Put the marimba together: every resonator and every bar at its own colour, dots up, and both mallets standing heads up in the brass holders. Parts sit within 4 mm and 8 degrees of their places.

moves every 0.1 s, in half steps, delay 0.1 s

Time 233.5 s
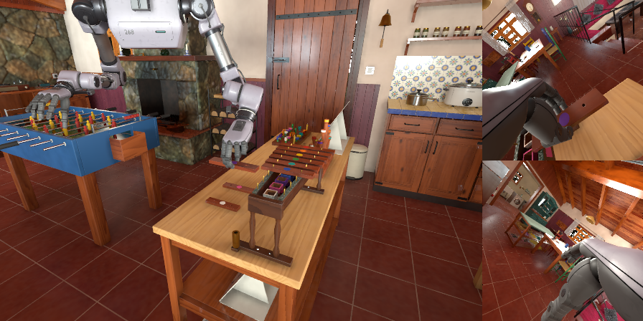C522 R339551464499587450513451414096t515488623i526605624m505606625r484606622l460602603e340523589 L501579436500600500548500588029t514476624i522431625m505431625r488457556l472460551e500533537

L600496487
L597500487
L591502487500498500500
L581502488
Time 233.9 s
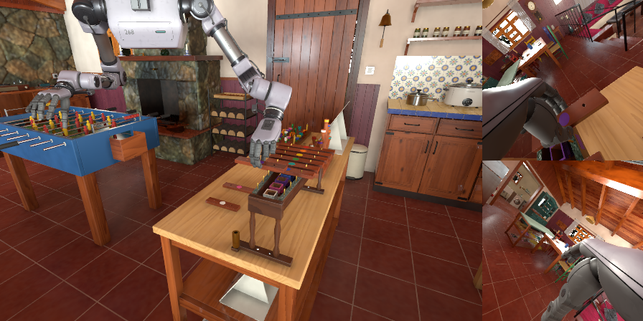C522 R339551464499587450513451414096t515488623i526605624m505606625r484606622l460602603e340523590 L521579434500600500547500588029t514476624i522431625m505431625r488457556l472460551e513524532

L573506490
L558508493
L537510496
L517512498
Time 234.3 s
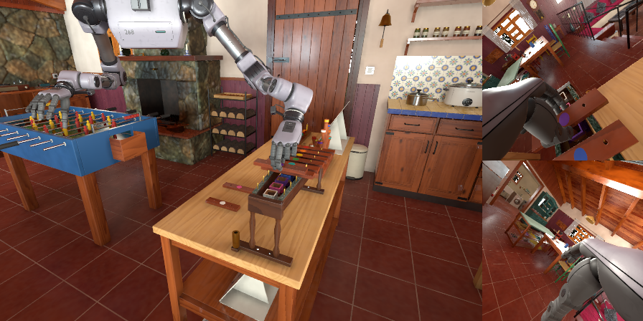C522 R339551464499587450513451414096t515488623i526605624m505606625r484606622l460602603e340523589 L532581432500600500547500588029t514476624i522431625m505431625r488457556l472460551e517520527

hold
L500504500
hold
hold
